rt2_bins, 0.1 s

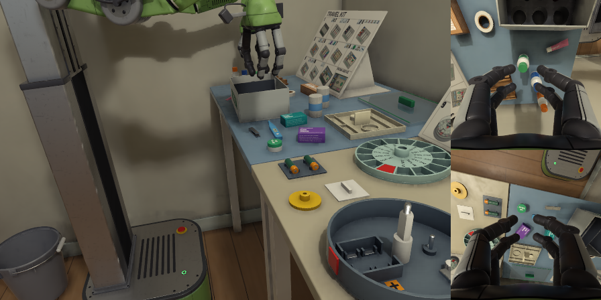R 434 -339 997, 0 0 -100, -22 97 0, 24, tips 18 -20 147, 18 20 147, -18 20 147, -18 -19 146. L 537 195 938, 0 0 -100, -100 8 0, 34, tips 19 25 146, 18 -25 147, -18 -25 147, -18 25 147. Base. Camera 247 -1069 1147, 10 91 -41, 98 -16 -11

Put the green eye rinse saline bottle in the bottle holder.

0 128 128 128 128 128 128 205 128 128 128 128 128 128 128 128 128 128 128 128 130 133 129 128 128 132 185 128 128 128 128 128 128 128 128 128 128 128 128 128 128 128
